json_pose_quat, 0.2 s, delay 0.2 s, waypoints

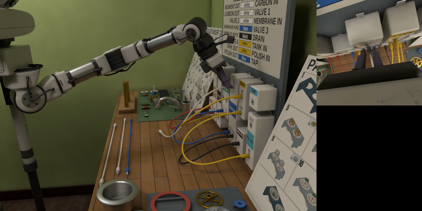R 952 -39 272, 51 0 -86, 0 -100 0, 20. Base. Camera 659 -950 505, 5 95 -31, 100 -6 -4
{"arm": {"position": [0.952, -0.039, 0.272], "rotation": [0.002, -0.964, -0.001, -0.265], "gripper": 0.020}, "base": [0.000, 0.000, 0.000]}

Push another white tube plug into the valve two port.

{"arm": {"position": [0.878, -0.003, 0.267], "rotation": [0.029, -0.959, -0.110, -0.259]}, "base": [0.000, 0.000, 0.001]}
